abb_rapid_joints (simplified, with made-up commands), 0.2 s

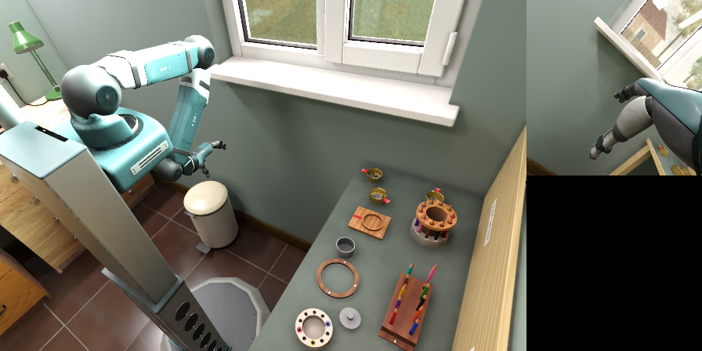R joints -2 93 137 -115 3, 343 25 135, 47 4 -88, 88 -1 47, 96, tips 15 -12 123, 21 106 124, 4 106 125. Torso joints 980. Base. Camera -221 -669 850, 55 47 -69, 53 -83 -13
MoveAbsJ [-1.7,93.0,137.4,-115.2,2.7], v10, fine, tool0;
g_MoveTo 96.0;
Set_thumb [15.0,-12.0,123.1];
Set_index [21.2,105.6,124.3];
Set_middle [4.0,106.3,125.3];
Set_torso [980.1];
Set_base [0.0,0.0,0.0];

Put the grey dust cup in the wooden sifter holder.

MoveAbsJ [-1.5,92.9,137.4,-115.0,2.7], v300, fine, tool0;
Set_base [42.2,-2.2,-6.3];
